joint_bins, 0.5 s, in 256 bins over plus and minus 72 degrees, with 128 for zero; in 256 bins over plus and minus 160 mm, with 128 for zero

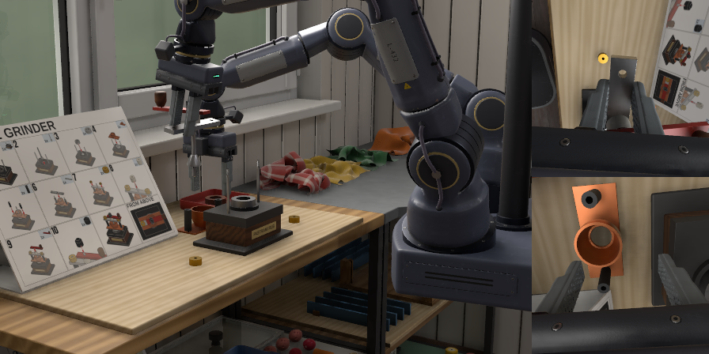R joints -19 64 5 53 -24 72 -49, 604 -5 105, -1 0 -100, -98 18 1, 73. L joints 0 18 2 84 -21 68 -94, 515 274 283, 20 -3 -98, 97 -17 20, 21. Torso joints 506. Base. Camera -208 1578 520, 39 -90 -22, -92 -40 0

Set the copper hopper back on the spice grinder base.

131 134 128 117 128 132 123 170 128 128 128 128 128 128 128 1 128 128 128 128
